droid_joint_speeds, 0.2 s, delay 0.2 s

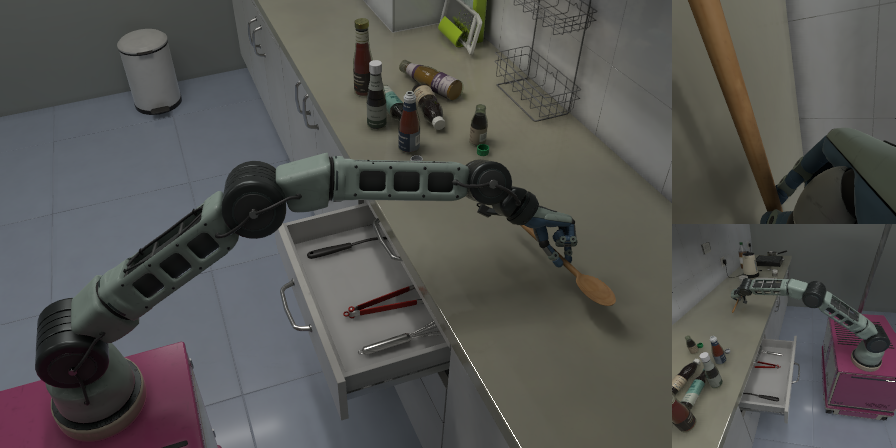R joints 91 52 -18 47 -18 33 -12, 49 -994 916, -65 -10 -76, 8 -100 6, 1, tips 11 29 105, 14 48 106, 5 38 55, -8 34 49, -18 34 45. Camera -691 -365 1810, 73 -19 -66, -30 -95 -6

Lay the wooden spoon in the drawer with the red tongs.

[-0.09, -0.08, -0.09, 0.18, -0.05, -0.08, 0.07, 1.00, 0.000, 0.000, 0.000, 0.000, 0.000, 0.000, 0.000, 0.000, 0.000, 0.000, 0.000, 0.000, 0.000, 0.000, 0.000]
